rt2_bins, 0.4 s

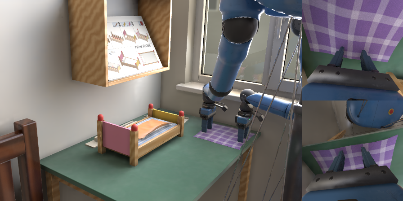R 302 -202 754, 0 0 -100, -29 96 0, 52. L 499 -145 754, 0 0 -100, -29 96 0, 52. Base. Camera -573 1088 1399, 75 -59 -29, -61 -79 2

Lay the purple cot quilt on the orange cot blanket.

0 128 128 127 129 129 126 121 128 128 127 128 128 126 123 128 128 128
